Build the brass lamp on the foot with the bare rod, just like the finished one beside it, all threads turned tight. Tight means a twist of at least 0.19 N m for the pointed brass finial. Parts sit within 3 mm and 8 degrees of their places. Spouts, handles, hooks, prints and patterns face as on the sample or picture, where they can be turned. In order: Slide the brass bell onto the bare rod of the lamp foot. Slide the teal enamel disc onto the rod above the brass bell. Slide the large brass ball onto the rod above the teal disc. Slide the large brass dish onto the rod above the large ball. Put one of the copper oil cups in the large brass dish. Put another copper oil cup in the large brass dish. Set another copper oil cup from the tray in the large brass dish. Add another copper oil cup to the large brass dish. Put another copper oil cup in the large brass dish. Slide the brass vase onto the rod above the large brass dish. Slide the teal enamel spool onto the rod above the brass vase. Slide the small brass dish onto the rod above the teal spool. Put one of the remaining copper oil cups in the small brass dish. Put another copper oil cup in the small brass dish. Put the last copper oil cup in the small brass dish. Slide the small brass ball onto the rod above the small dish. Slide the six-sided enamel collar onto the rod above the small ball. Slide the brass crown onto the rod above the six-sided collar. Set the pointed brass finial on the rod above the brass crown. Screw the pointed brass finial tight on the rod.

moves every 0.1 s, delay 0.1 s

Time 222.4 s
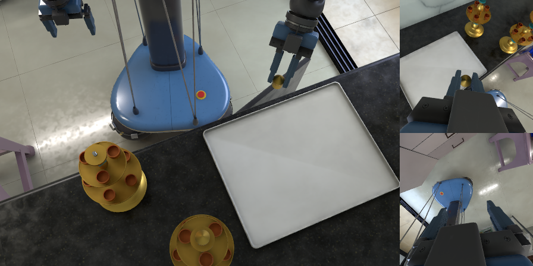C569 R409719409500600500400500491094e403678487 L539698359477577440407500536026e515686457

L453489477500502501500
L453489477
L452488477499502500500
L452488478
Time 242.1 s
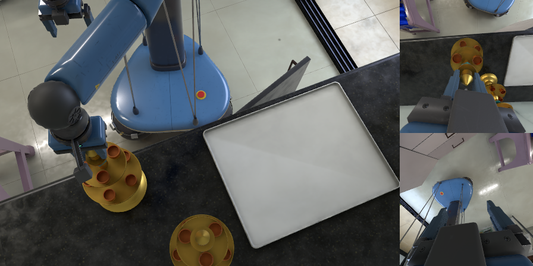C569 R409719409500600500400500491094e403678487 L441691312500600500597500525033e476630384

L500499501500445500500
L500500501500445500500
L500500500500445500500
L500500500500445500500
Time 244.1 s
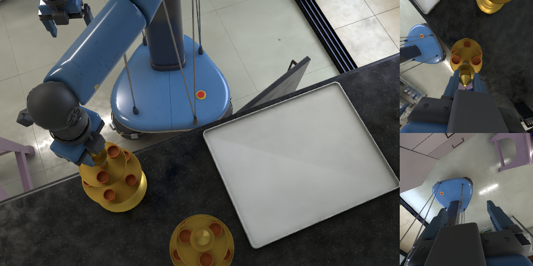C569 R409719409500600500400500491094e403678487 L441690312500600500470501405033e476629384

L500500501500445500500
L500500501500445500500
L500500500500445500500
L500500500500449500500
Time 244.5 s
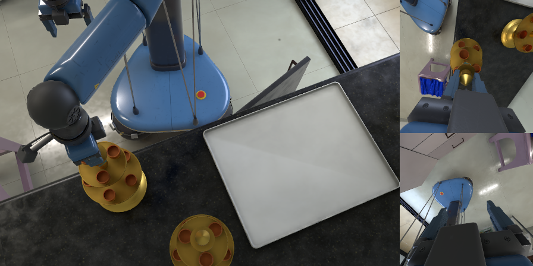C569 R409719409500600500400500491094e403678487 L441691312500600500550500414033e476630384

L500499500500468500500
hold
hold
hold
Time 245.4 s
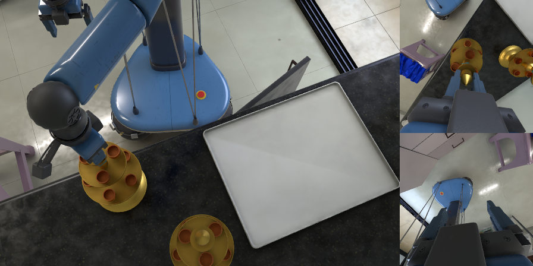C569 R409719409500600500400500491094e403678487 L441691312500600500577500436027e476630384

L501499500500545500500
L501500500500553500500
L501500500500555500500
L501499499500555500500
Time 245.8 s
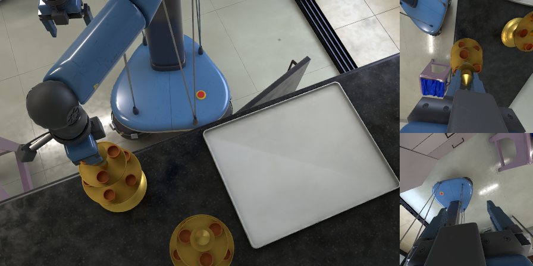C569 R408719410500600500400500491094e403678487 L441691312500600500529500404027e476630384

L501499499500555500500
L501499499500555500500
L501499498500555500500
L501499498500555500500
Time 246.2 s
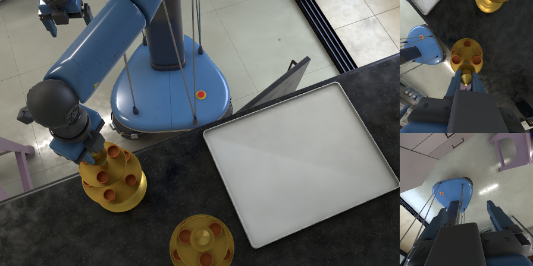C569 R409719410500600500400500491094e403678487 L441691313500600500449500414027e476631384

L501500498500555500500
L501500497500554500500
L500500497500555500500
L500500497500555500500
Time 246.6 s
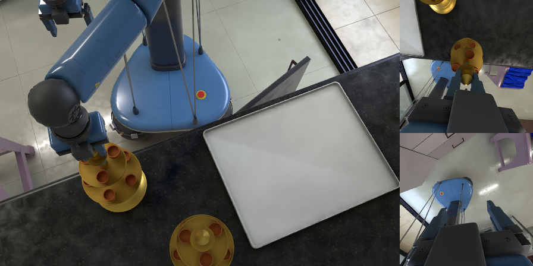C569 R409719410500600500400500491094e403678487 L441691313500600500402500479027e476631384

L500500497500555500500
L499500497500555500500
L499499497500555500500
L499499497500555501500
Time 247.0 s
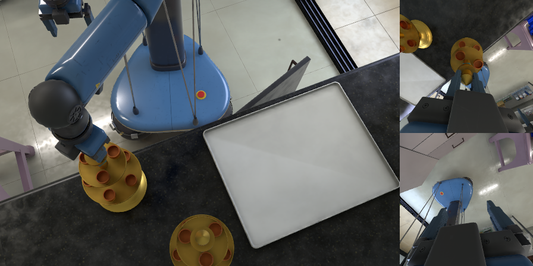C569 R409719410500600500400500491094e403678487 L441691313500600501419500558027e476630384

L498500498500555501500
L498500498500555501500
L498500498500555501500
L498500499500555501500
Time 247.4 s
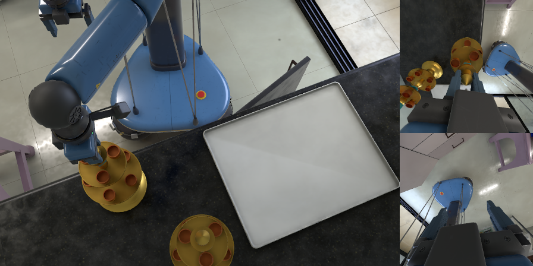C569 R409719410500600500400500491094e403678487 L442691313501600500488500599027e476630384

L498500499500555500500
L498500499500555500500
L498500500500555500500
L498500500500555500500
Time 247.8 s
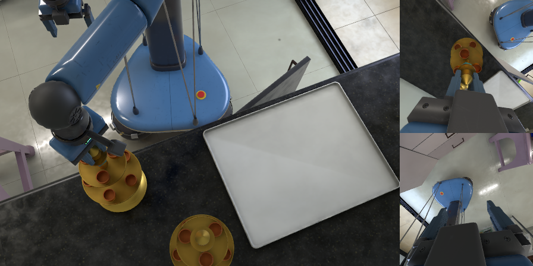C569 R409719409500600500400500491094e403678487 L441691312500600500566500575027e476630384

L498499500500555500500
L499499500500555500500
L499499501500551500500
L499499501500532500500
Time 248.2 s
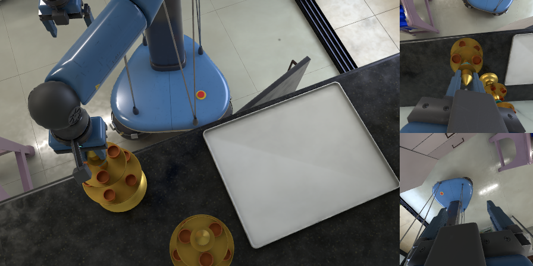C569 R409719409500600500400500491094e403678487 L441691312500600500600500502027e476631384

hold
hold
hold
L500499501500499500510
L500499501500498500506
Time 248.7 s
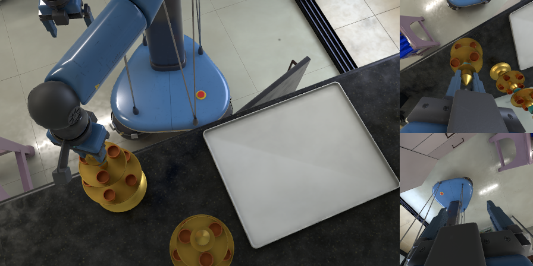C569 R409719409500600500400500491094e403678487 L441691312500600500597500475027e476631384

L500499501500496500500
L500499501500490500500
L500500500500473500500
L500500500500455500500
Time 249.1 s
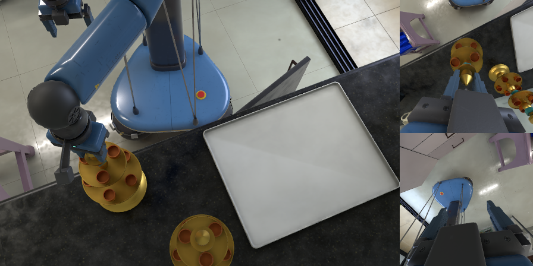C569 R409719409500600500400500491094e403678487 L441691312500600500598500482033e476631384

L500500500500447500500
L500500500500445500500
L500500500500445500500
L501500500500445500500
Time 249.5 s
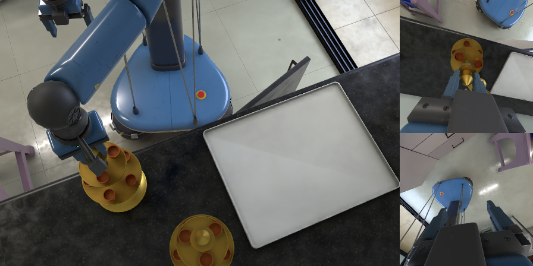C569 R409719409500600500400500491094e403678487 L441691312500600500584500554033e476630384

L501500501500445500500
L500499501500446500500
L500499500500446500500
L500500500500445500500
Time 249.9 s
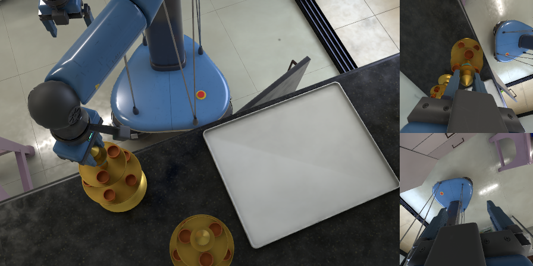C569 R409719409500600500400500491094e403678487 L441691312500600500518500598033e476631384

L500500500500445500500
L500500500500445500500
L500499500500445500500
L500500500500445500500
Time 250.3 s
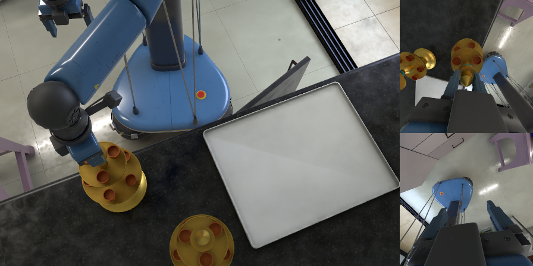C569 R409719409500600500400500491094e403678487 L441691312500600500439500579033e476630384

L500500500500445500500
L500499501500445500500
L500499500500445500500
L500500500500445500500
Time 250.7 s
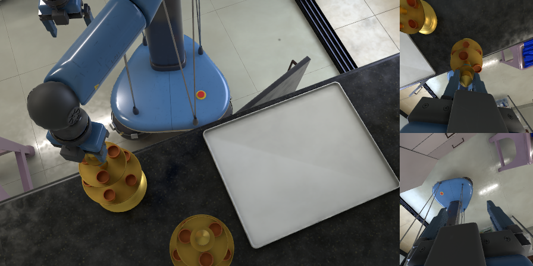C569 R409719409500600500400500491094e403678487 L441691312500600500400500508033e476630384

L500500500500445500500
L500499500500445500500
L500499500499445500500
L500500500499446500500
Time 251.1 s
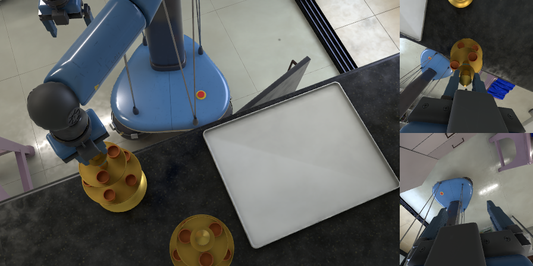C569 R409719409500600500400500491094e403678487 L441691312500600501427501432033e476629384

L500500501500445500500
L500500501500445500500
L500500500500445500500
L500500500500445500500
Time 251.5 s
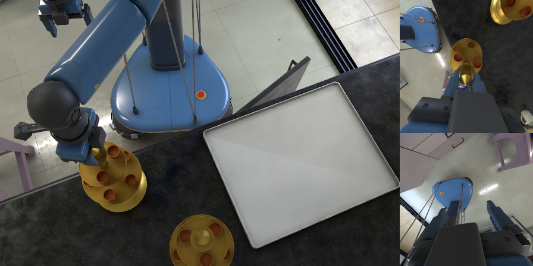C569 R409719409500600500400500491094e403678487 L441691312500600500500500400033e476630384

L500499500500445500500
L500499500500449500500
L500499500500468500500
hold
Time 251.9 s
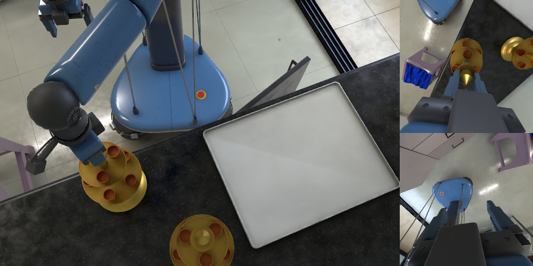C569 R409719409500600500400500491094e403678487 L441691312500600501573500431033e476630384

hold
L500500500
L500500500500500500489
L500500500500501500500
L500500500500502500500
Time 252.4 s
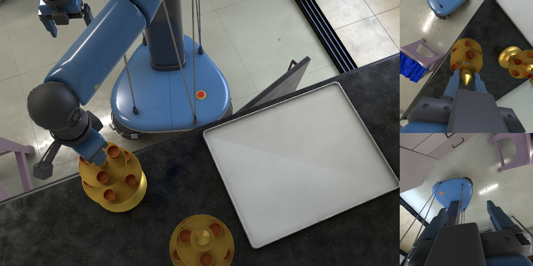C569 R409719409500600500400500491094e403678487 L441691312500600501579500439033e476630384

L500499501500504500500
L501499500499509500500
L501499500500527500500
L501499500500545500500
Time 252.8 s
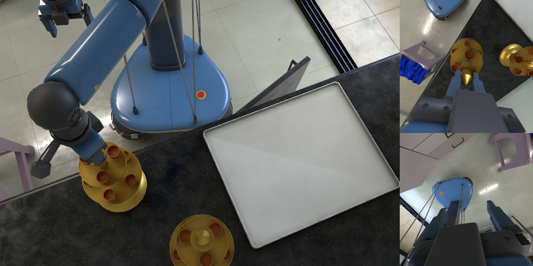C569 R408719409500600500400500491094e403678487 L441691312500600500574500433027e476630384

L501499500500554500500
L501499500500555500500
L501499499500555500500
L501499499500555500500
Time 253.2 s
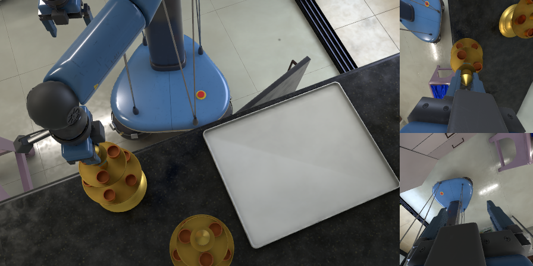C569 R408719410500600500400500491094e403678487 L441691313500600500509500400027e476630384

L501499499500555500500
L501499498500555500500
L501499498500555500500
L501499498500555500500
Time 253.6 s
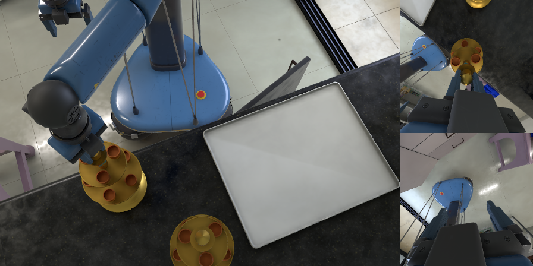C569 R409719410500600500400500491094e403678487 L441691313500600500432500426027e476631384

L501499497500555500500
L500499497500555500500
L500499497500555500500
L500499497500555500500
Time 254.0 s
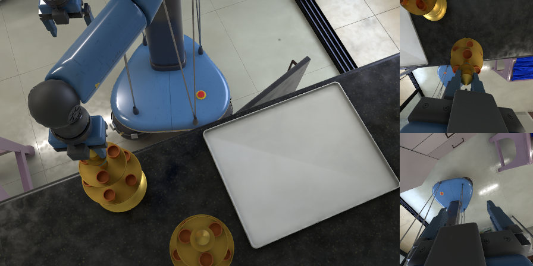C569 R409719410500600500400500491094e403678487 L441691313500600500400500500027e476631384

L499499497500555500500
L499499497500555501500
L499499497500555501500
L498499497500555501500
